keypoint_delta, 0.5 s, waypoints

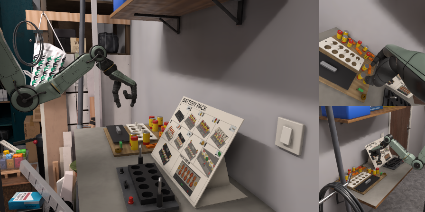R -154 238 1179, 0 100 0, 95 0 31, 26, tips 20 25 149, 20 87 150, 8 52 90, -14 48 80. Base. Camera 453, 0 20 98, 100 -2 0

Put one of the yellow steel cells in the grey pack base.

R492500513506500500496500499t500501500i501500500m500500500r500500499 B500500476
